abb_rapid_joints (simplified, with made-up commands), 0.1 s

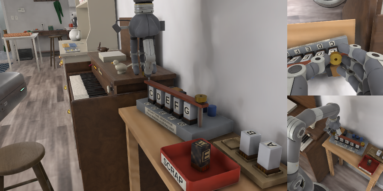R joints -13 19 4 106 -19 64 -94, 550 144 959, 0 0 -100, -7 100 0, 24, tips 0 -23 175, 30 16 177, 0 24 179, -30 15 177. Torso joints 692. Camera 436 -642 1130, 12 94 -32, 99 -14 -4
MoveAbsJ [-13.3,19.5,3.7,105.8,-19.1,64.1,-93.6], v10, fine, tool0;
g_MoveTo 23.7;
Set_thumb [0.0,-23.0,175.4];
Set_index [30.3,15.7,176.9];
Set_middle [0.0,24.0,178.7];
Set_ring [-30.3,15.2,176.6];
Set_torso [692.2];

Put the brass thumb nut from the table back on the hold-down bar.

MoveAbsJ [-10.9,21.1,8.8,103.8,-21.6,64.8,-115.2], v300, fine, tool0;
g_MoveTo 9.3;
Set_thumb [0.0,-16.6,173.6];
Set_index [30.3,15.5,177.0];
Set_middle [0.0,13.4,175.7];
Set_ring [-30.3,16.0,176.4];
